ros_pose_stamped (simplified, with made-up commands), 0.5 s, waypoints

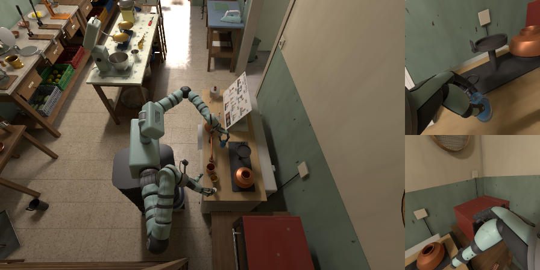R 362 -320 366, 73 30 -61, 39 -92 2, 81, tips 13 -10 103, 18 89 104, 3 90 105. L 575 64 87, -4 -42 -91, -99 10 0, 25, tips 13 -20 104, 18 -58 105, 4 -58 105. Base. Camera 259 -603 1245, 12 53 -84, 98 -17 4
right_pose: {position: {x: 0.3618, y: -0.3204, z: 0.3662}, orientation: {x: -0.878, y: -0.184, z: -0.434, w: 0.081}}
right_gripper: {position: 0.0806}
right_thumb: {thumb_x: 0.0126, thumb_y: -0.0103, thumb_z: 0.1033}
right_index: {index_x: 0.0178, index_y: 0.0890, index_z: 0.1043}
right_middle: {middle_x: 0.0034, middle_y: 0.0896, middle_z: 0.1053}
left_pose: {position: {x: 0.5752, y: 0.0644, z: 0.0868}, orientation: {x: 0.654, y: -0.725, z: 0.146, w: 0.161}}
left_gripper: {position: 0.0247}
left_thumb: {thumb_x: 0.0130, thumb_y: -0.0204, thumb_z: 0.1042}
left_index: {index_x: 0.0176, index_y: -0.0577, index_z: 0.1053}
left_middle: {middle_x: 0.0037, middle_y: -0.0576, middle_z: 0.1052}
base: {forward: 0.0000, left: 0.0000, turn_left: 0.000}

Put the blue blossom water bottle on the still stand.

right_pose: {position: {x: 0.3618, y: -0.3204, z: 0.3662}, orientation: {x: -0.878, y: -0.185, z: -0.434, w: 0.081}}
left_pose: {position: {x: 0.5751, y: 0.0647, z: 0.0871}, orientation: {x: 0.654, y: -0.725, z: 0.146, w: 0.161}}
left_gripper: {position: 0.0041}
left_thumb: {thumb_x: 0.0131, thumb_y: -0.0232, thumb_z: 0.1043}
left_index: {index_x: 0.0177, index_y: -0.0528, index_z: 0.1049}
left_middle: {middle_x: 0.0037, middle_y: -0.0510, middle_z: 0.1048}
